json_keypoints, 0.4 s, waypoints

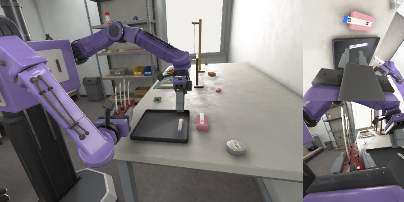R 497 -24 88, -26 97 0, 97 26 0, 49. L 668 133 47, 8 -56 -83, 9 -82 56, 28. Camera 816 -465 330, -39 85 -37, 92 38 -9
{"right": {"points": [528.0, -140.1, 88.0, 463.5, -33.1, 88.2, 530.4, -15.2, 88.1]}, "left": {"points": [658.5, 199.9, 145.8, 669.9, 113.1, 60.3, 665.4, 152.5, 33.2]}}

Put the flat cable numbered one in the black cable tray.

{"right": {"points": [527.1, -140.1, 88.9, 467.8, -31.6, 88.7, 525.0, -16.5, 88.5]}, "left": {"points": [609.9, 178.3, 215.8, 596.3, 108.2, 116.4, 612.7, 148.9, 97.0]}}
